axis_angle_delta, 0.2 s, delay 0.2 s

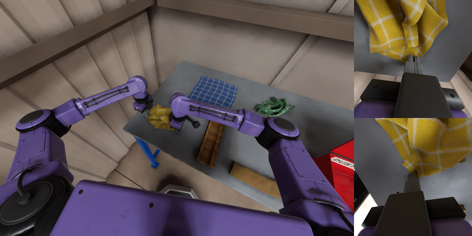R 439 51 14, 0 1 -100, 97 -25 0, 0. L 508 242 19, 0 0 -100, -94 35 0, 2. Base. Head 9 56. Camera 120 11 600, 55 8 -83, 15 -99 0

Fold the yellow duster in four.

right position: -0.8 -0.6 -0.2; rotation: -0.47 0.35 -0.81 1.2; gripper: 0.1
left position: -0.3 0.5 0.1; rotation: 0.03 -0.10 0.99 0.7; gripper: 0.3
head: 0.0 -0.1
